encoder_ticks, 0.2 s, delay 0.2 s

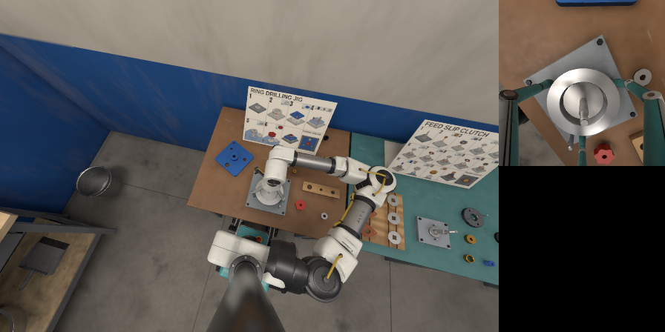R joints 89 28 -87 125 -93 93 -28, 319 -10 39, 0 0 -100, 58 -82 0, 138, tips 0 -71 199, 65 39 200, -69 41 199. Torso joints 315. Base. Camera 86 11 954, 34 11 -93, 30 -95 0
3061,2369,1055,3475,987,3105,1727,138,0,-71,199,65,39,200,-69,41,199,315,0,0,2048

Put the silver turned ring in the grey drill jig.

3094,2356,1090,3471,1022,3119,1711,159,0,-84,199,74,43,200,-76,44,199,315,0,0,2048
